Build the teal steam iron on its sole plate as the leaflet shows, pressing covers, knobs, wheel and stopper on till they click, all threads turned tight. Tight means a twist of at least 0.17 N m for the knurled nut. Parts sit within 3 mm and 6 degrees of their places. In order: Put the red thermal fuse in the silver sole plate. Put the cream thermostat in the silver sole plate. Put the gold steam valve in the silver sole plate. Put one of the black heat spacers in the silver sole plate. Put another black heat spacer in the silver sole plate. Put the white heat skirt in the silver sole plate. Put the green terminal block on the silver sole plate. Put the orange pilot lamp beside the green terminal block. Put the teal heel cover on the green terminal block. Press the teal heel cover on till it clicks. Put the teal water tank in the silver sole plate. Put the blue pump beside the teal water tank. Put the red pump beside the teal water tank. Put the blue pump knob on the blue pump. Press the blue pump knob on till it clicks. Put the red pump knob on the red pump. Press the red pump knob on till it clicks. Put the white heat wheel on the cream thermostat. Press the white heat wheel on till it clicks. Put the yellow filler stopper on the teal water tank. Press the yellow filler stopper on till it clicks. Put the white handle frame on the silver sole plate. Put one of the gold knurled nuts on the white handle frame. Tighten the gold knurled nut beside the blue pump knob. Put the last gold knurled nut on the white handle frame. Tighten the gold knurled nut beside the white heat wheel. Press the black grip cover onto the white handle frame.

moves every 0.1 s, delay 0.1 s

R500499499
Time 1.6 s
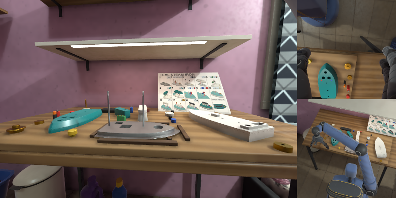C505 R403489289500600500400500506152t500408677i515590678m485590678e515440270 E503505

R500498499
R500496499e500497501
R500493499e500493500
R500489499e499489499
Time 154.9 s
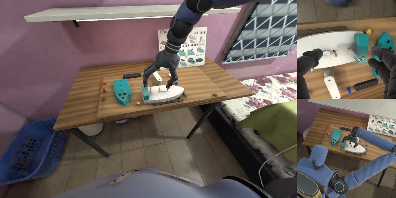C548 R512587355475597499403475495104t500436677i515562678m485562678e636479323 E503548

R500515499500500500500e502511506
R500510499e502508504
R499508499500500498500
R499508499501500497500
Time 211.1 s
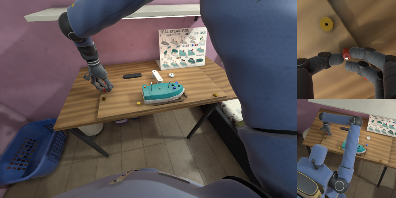C548 R430611372501600500411501546005t500484658i515515661m485507659e529481351 E503548

R500489499m500499500e501494497
R500486498e502494497
R500489499e502496498
Re501499499
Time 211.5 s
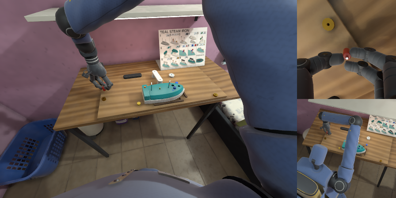C548 R429607372501600500411501546004t500484658i515515661m485506658e530478349 E503548

hold
hold
R502486499
R506472499
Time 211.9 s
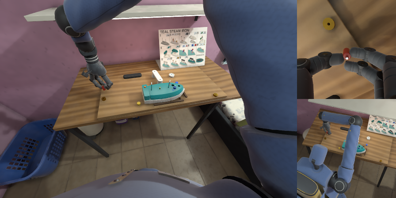C548 R430606372501600500411501546004t500484658i515515661m485506658e530478349 E503548

R522465498e526479492
R539468497e541478492
R553475498500500501500e554482495
R559483499e559487496
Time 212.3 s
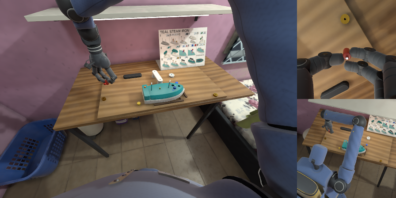C548 R444592372500600501411500546004t500484658i515515661m485506658e547468345 E503548

R562488499499500500500e559490495
R563489497e559491492
R562488497e559492489
R561488497e558493486
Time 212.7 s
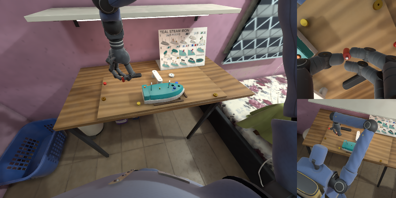C548 R467588371499600500411499546004t500484658i515515661m485506658e566465342 E503548

R562489498e557495484
R562489498e557495481
R562489498500500500500e556496478
R561489498e555498475
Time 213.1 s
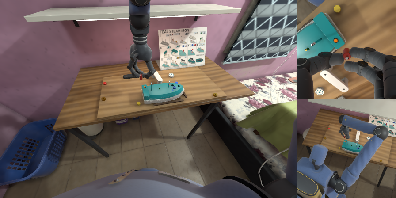C548 R497583370498600500411498546004t500484658i515515661m485506658e597461332 E503548

R562488498e554499473
R561489498499500499500e551501472
R560490498e549503472
R558496498e545507474
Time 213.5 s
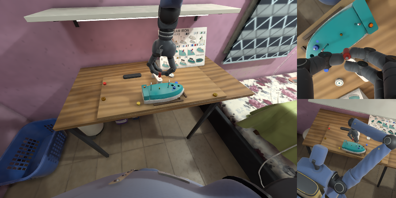C548 R523579369497600500411498546004t500484658i515515661m485506658e620461320 E503548

R544513499e535513487
R529530499e522518501
R513532500500500499500e510517509
R503523500e504512509
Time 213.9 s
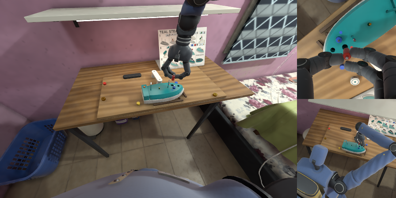C548 R537587369498600499411498546004t500484658i515515661m485506658e630466317 E503548

R499511499
hold
hold
hold
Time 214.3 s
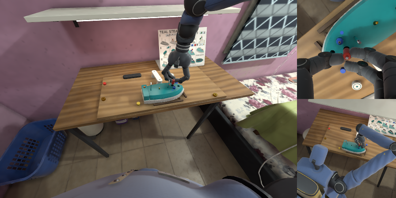C548 R538591369498600499411498546004t500484658i515515661m485506658e631469319 E503548

hold
hold
R498499499
hold
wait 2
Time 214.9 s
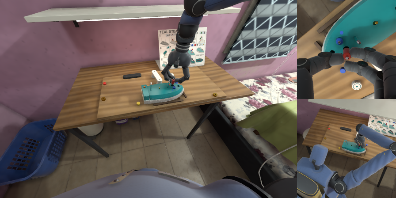C548 R537592369498600499411498546004t500484658i515515661m485506658e630469319 E503548

R499504500501500502500
R500508501501501503500
R501506500501501502500
hold
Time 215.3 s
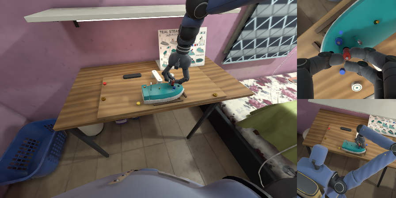C548 R538594369495600500412496547004t500484658i515515661m485506658e633471319 E503548

hold
R498499499
hold
R499503499
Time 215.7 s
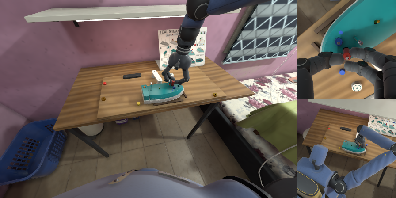C548 R537594369495600501412495547004t500484658i515515661m485506658e633472319 E503548

R499507499500499501500
R499509499
R500507499
R499503499
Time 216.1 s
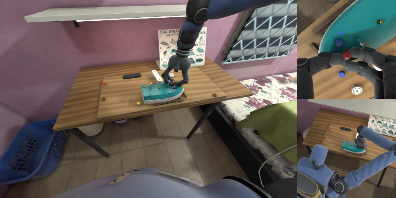C548 R537598369494600501411495546004t500484658i515515661m485506658e634474320 E503548

R499500499
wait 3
Rt500503499i500494498
Rt500501500i500498499
Rt500499500i500501500m500501500
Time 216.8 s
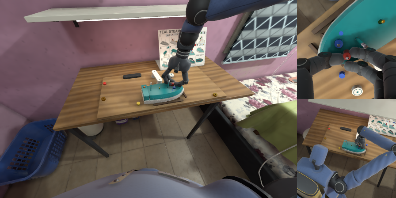C548 R537598369494600501411495546004t500484658i515515661m485506658e634475321 E503548

Rt500498500i500502500m500503500
Rt500496500i500503500m500504500
Rt500495500i500504500m500505500
Rt500494500i500505499m500510501
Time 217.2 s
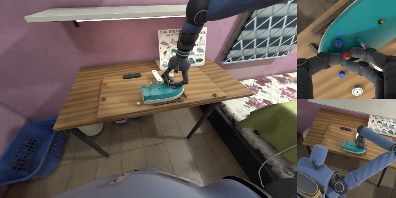C548 R538598369494600501411495546010t500481659i515518661m485509658e634475321 E503548

Rt500495500i500502499m500509501
Rm500507501
Rt500498500i500499500
hold
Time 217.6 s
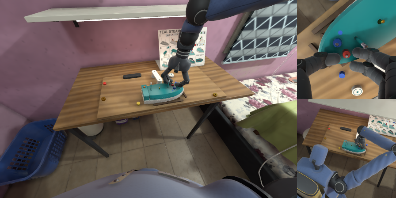C548 R538598369494600501411495546021t500476658i515521660m485518659e634475321 E503548

hold
R503494507500500499500t500496501i500504500m500505501
R508490516t500495501e498496498
R515491528500500497500t500499500m500504500e495496500
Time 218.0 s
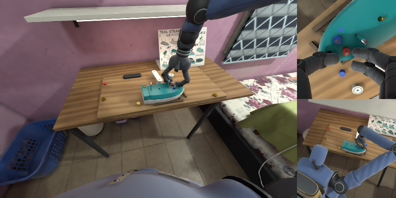C548 R539596373495600501411495546027t500473659i515522660m485522660e634473320 E503548

R520497536500500496500t500502500e492500506
R520508536499500496500e492506512
R517516529e494509513
R510518517500500498500
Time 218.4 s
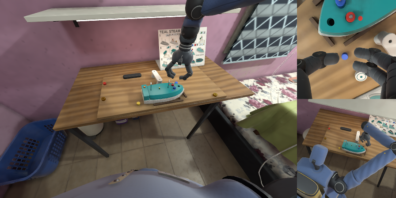C548 R547598385499600499411500546027t500474659i515524660m485524660e631473322 E503548

R503514506
R500507500
hold
hold
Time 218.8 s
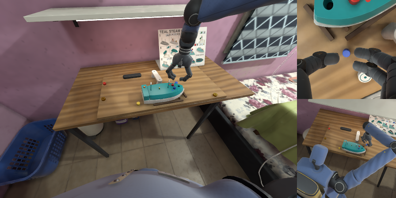C548 R549603389500600499411501546027t500475659i515524660m485524660e630476326 E503548

hold
R498507499
R499515499501501500500
R499519499e506520510
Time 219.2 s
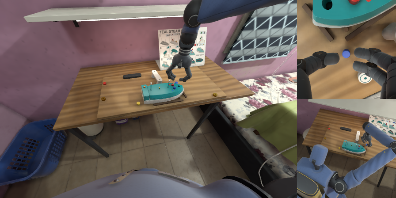C548 R549605389500600499411501546027t500475659i515524660m485524660e630477326 E503548

R500518499e509527512
R500516499e507524511
R499513499
R499506499
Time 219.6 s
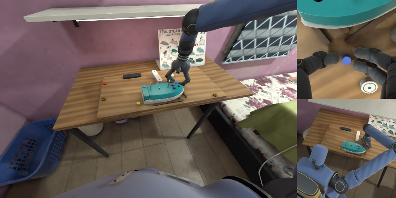C548 R549613388500600500411500546027t500475659i515524660m485524660e632485330 E503548

hold
Rt500504500i500496500m500496500
Rt500505500i500495500m500495500
Ri500495500
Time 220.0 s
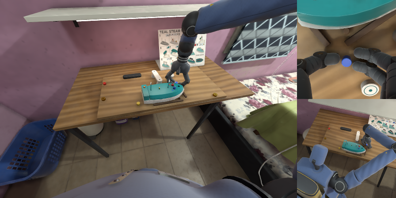C548 R549614389500600500411500546021t500478658i515521660m485521660e633487331 E503548

Rt500503500i500495500m500495500
Rt500503500i500495500m500495500
Rt500499500m500499500
Rt500499499i500500499
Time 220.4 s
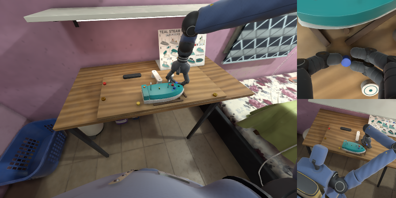C548 R549614389500600500411500546014t500480659i515515660m485518660e633487331 E503548

R499499499500500499500t500501498i500500498m500498498
Rt500504498i500499498m500497498
R499497499
R499494499t500504499i500498500m500496499
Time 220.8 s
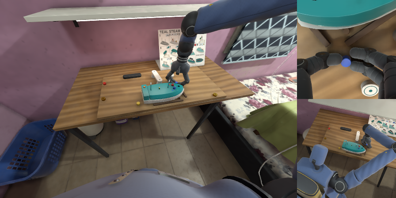C548 R549614388501600500411501546013t500481657i515515658m485518659e632486331 E503548

R499489499i500498500
R499486499
R499489499i500498500m500495498
Rt500503499m500494498
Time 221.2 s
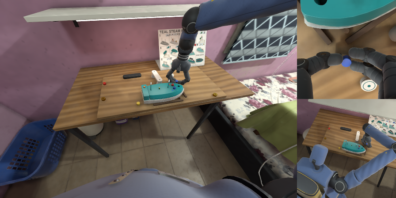C548 R549610388501600500411501546011t500482657i515513658m485518660e632484330 E503548

hold
R499499500t500504499i500499500
R499496499
R499486499
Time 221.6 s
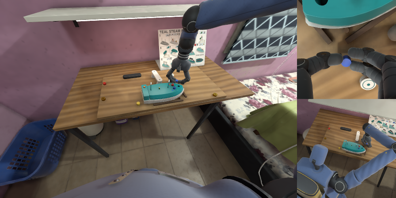C548 R549610388501600500411501546010t500482658i515512658m485517660e632484330 E503548

R498474497500498500500e501488491
R496461490500489500500e501478483
R493454481501479500500e502475478
R490460471501467500500e504477477
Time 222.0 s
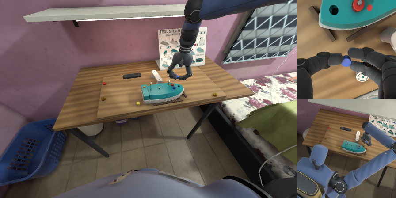C548 R548598386501600500407500537010t500482658i515511658m485517660e632479325 E503548

R488471465501459500500e505480479
R487478463500456500500e505483480
R487480462500455500500e505485481
R488482463501458500500m500493497e506487481
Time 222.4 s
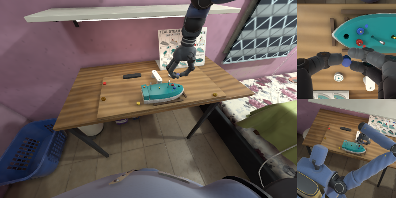C548 R544586372499600502402500479010t500482658i515511658m485517660e634469316 E503548

R489485467501462500500e506489483
R491493476500472500500e504495490
R494501485499483500500e504501498
R496502493499492500500e504503501
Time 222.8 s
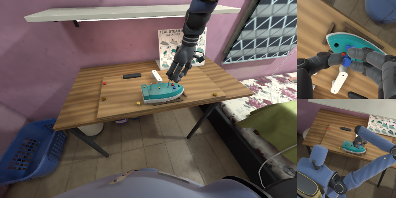C548 R540582360498600502425500434010t500482658i515511658m485517660e635464309 E503548

Re503502500
R499499499
hold
R499500499
R499507499
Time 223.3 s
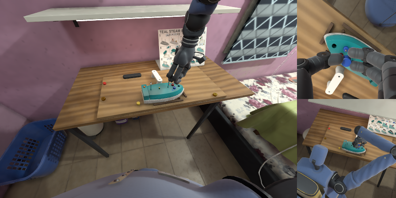C548 R539582359498600502427500432010t500482658i515511658m485517660e635464309 E503548

R499515499500500498500
R500519500500500497500
R499519500500501497500e493505513
R499515499e496504509
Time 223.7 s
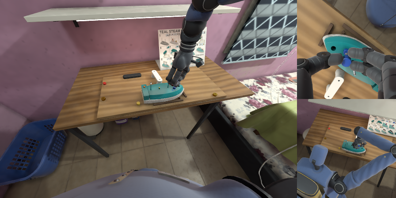C548 R540589359501600501426501432010t500482658i515511658m485517660e632466314 E503548

R499510498
hold
hold
hold
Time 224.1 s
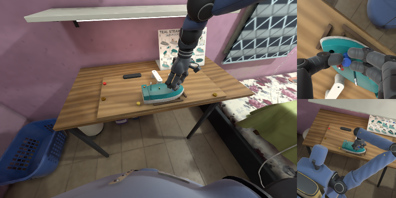C548 R540593359502600502426502433010t500482658i515511658m485517660e632467315 E503548

hold
R499500500500499499500
R498501500
R498504500500500499500
R499505499
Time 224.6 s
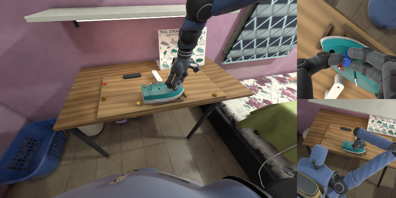C548 R539594359502600502427503432010t500482658i515511658m485517660e631467317 E503548

hold
hold
R499499499
hold
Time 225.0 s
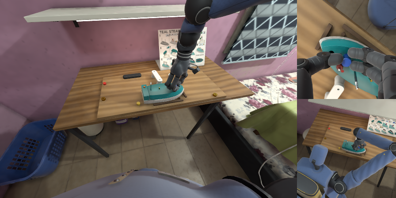C548 R540595359503600502426503432010t500482658i515511658m485517660e631467317 E503548

Rt500502499m500494497
Rt500501500m500498499
Rt500499500i500501500m500501500
Rt500498500i500502500m500502500
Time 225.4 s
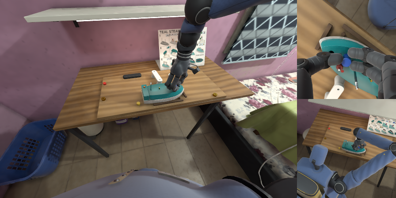C548 R540595359503600502426503432011t500481658i515511658m485517660e631467317 E503548

Rt500497500i500504500m500503500
Rt500496500i500505500m500504500
Rt500496500i500508501m500504500
Rt500498500m500502500
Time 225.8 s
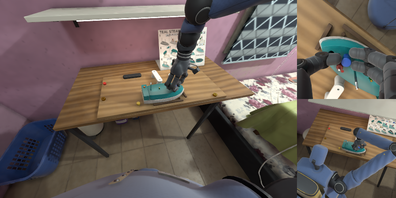C548 R540595359503600502426503432019t500478659i515516658m485521660e631467317 E503548

Ri500505502
hold
hold
Ri500501500
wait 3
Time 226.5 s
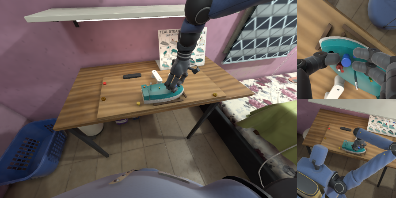C548 R540595359503600502426503432024t500476658i515522660m485523660e631467317 E503548

R498490499
R496482498499500502500
R491483496496500504500
R487490494494500506500
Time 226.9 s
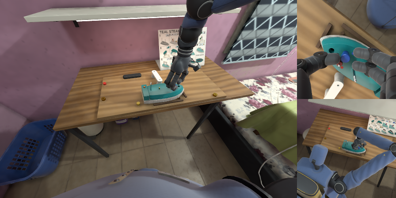C548 R539591359501600500426501432024t500476658i515522660m485523660e632466315 E503548

R488498495494500506500
R492503497496500504500
R495510498498500502500e503508505
R497515498e501508507
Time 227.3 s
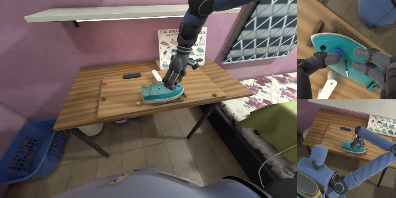C548 R534591357494600493427491433024t500476658i515522660m485523660e634470316 E503548

R499515498e502509507
R499514498t500498503
R499514498t500497505
R499513498t500494508
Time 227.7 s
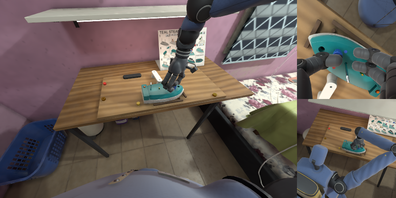C548 R534594358494600494426492433018t500482651i515522660m485523660e634471318 E503548

R499512498t500491510
Rt500489511
Rt500488513
Rt500486514
R499511498t500484515
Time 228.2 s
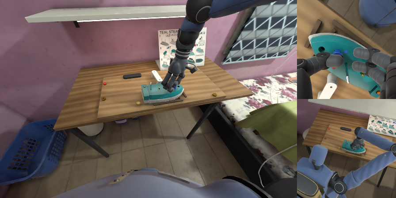C548 R534595358495600495426493433017t500483651i515522660m485523660e633471319 E503548

R499506498t500483516
R499500498t500481516
R500496499t500480516
R500493499t500481513
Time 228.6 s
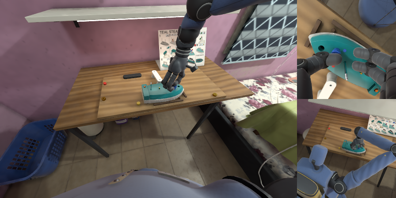C548 R534592358495600495427492433022t500478658i515522660m485523660e634470318 E503548

R500492499t500484509
R500492498t500488505e503498495
R500495499t500494502
Rt500500499
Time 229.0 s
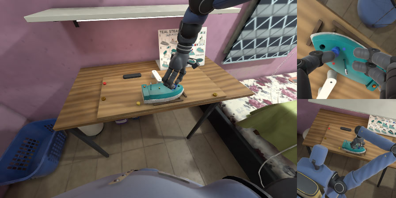C548 R534589357494600493427491433037t500463668i515522660m485523660e634469316 E503548

Rt500504496
Rt500511493
Rt500511493
Rt500508494
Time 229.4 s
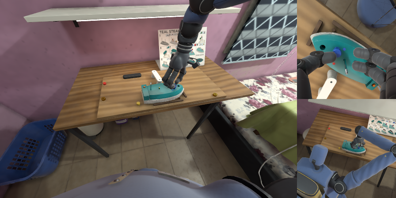C548 R534589357493600493427490433030t500470663i515522660m485523660e634468315 E503548

Rt500504497
R499502498
R499506498499500500500
R499513499
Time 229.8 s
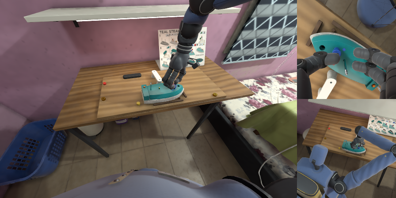C548 R534590357493599492427490433024t500476659i515522660m485523660e634469316 E503548

R500517500
R501518501
R501518500
R500518500t500494507e502510507
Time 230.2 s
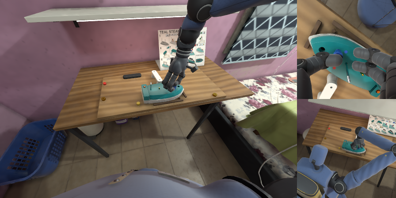C548 R535595358494600493426491433018t500482651i515522660m485523660e634472319 E503548

R499518499t500492510
Rt500489512
Rt500487514
Rt500485516
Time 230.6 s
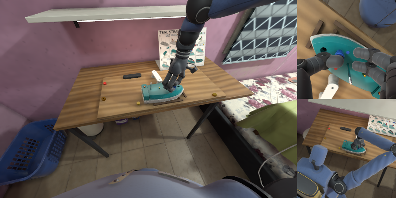C548 R535595359495600495426493433017t500483649i515522660m485523660e633471319 E503548

Rt500483517
Rt500481518
R498515498t500480519
R498509497t500478519
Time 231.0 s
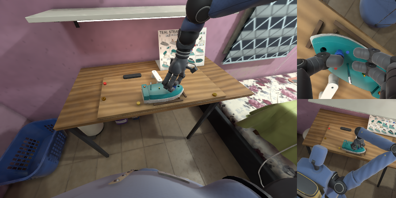C548 R535594359495600495426493433017t500483651i515522660m485523660e633471319 E503548

R497502496
R497497497t500478516
R497493497t500480513
R499492497
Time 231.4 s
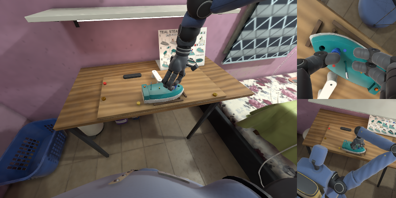C548 R534591358495600494426492433025t500475662i515522660m485523660e634470318 E503548

R500492498t500486506e504498495
R499495499t500492502
Rt500499499
Rt500503497
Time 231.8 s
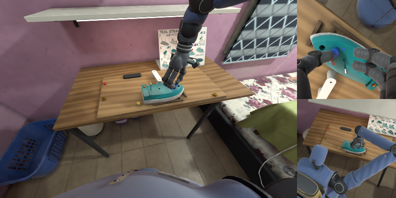C548 R534589357494599492427490433039t500461668i515522660m485523660e634468315 E503548

Rt500508495
Rt500512493
Rt500511493
R499497499t500506495i500501500m500501499
